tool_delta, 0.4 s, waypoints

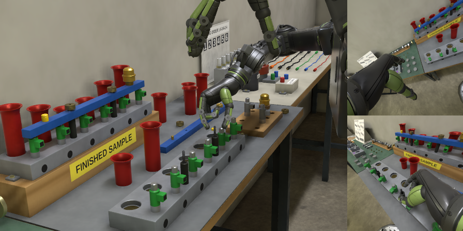R 92 397 1151, -3 76 -65, -100 1 5, 17, tips 15 24 124, 15 69 126, 6 43 74, -10 40 66, -21 40 59. L 88 123 716, 0 100 0, 97 0 -24, 96, tips 15 12 123, 21 -106 124, 4 -106 125, -13 -107 122, -28 -104 102. Base. Camera 519, -1 30 95, 100 4 0

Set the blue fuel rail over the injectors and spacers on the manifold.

R506500493t500500500i500500500m499501500l500500500 L500500500 B500500500
